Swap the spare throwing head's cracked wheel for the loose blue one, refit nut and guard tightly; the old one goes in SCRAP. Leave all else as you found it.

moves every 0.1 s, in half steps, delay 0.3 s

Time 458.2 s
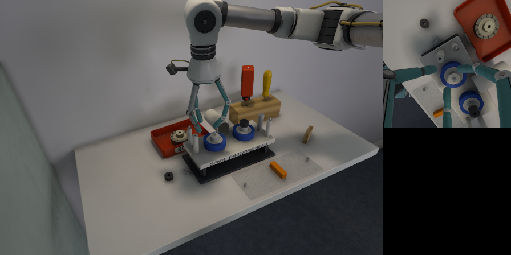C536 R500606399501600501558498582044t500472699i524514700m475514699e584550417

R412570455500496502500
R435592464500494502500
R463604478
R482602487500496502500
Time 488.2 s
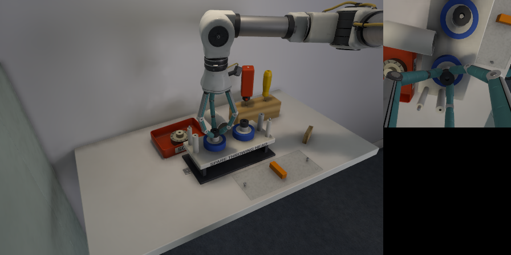C536 R513616405500600500515500401020t500484699i515503698m487513699e600548417

Rt501523491i464502487m521465485
Rt501524491i463503486m521464484
Rt501523491m520464485
R497496495500508500500t501523492i463504487
R497496495500514500500t501523492
R497496495500516500500
R501496496500500500500
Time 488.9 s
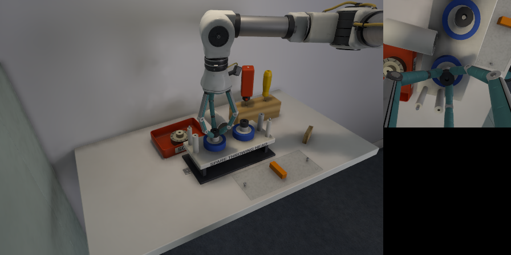C536 R513616405500600500516500401019t500485698i514503698m486513699e600548417

hold
hold
hold
hold
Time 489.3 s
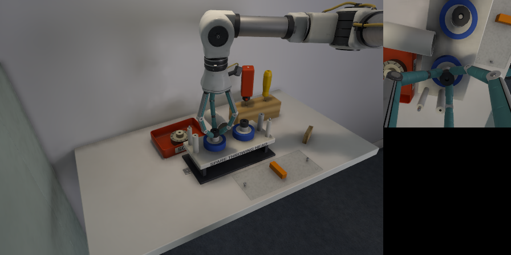C536 R513616405501600500514500401019t500485698i513503698m486513699e600548417

hold
R499498496500508500500
R499498496500514500500
R499498496500518500500
R499496496502520500500
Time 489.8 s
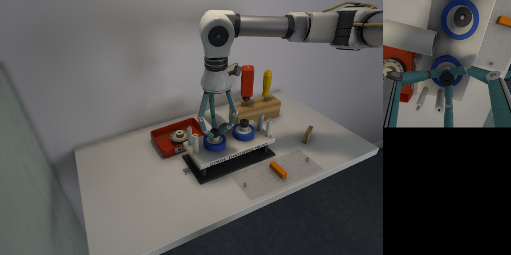C536 R513616405501600500514499401019t500485698i513503698m486512699e600548417

R499496496502520500500
R498496498500520500500
R498498498500520500500
R498498498500520500500
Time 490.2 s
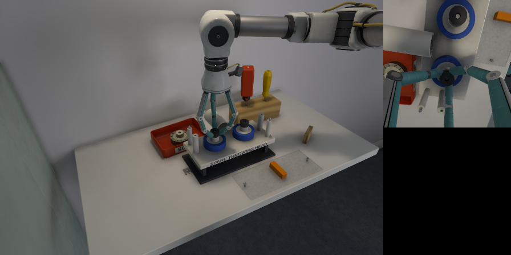C536 R513616405501600500505500400019t500485698i513503698m486513699e600548417

R498496498502520500500
R499496496500520500500
R500498498500498500500
hold
